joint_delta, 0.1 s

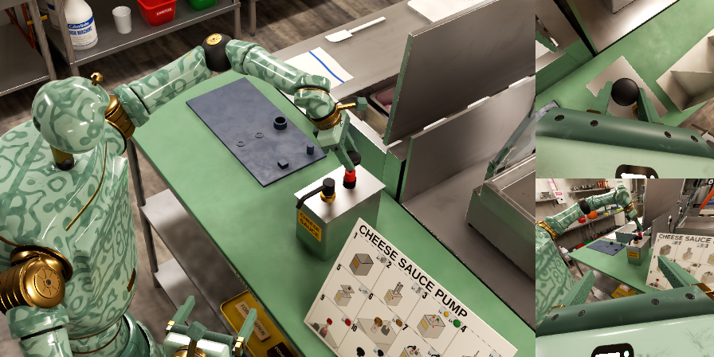R joints 43 46 8 108 -91 104 -72, 436 -249 351, 17 97 -19, 98 -16 11, 110. L joints 117 45 -101 83 -117 84 11, 639 279 253, 48 -4 -88, -9 -100 0, 42. Torso joints 328. Base. Camera 641 -960 1450, -11 69 -72, 99 15 -1

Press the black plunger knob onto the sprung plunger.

L500501500501500500500490 B500500500
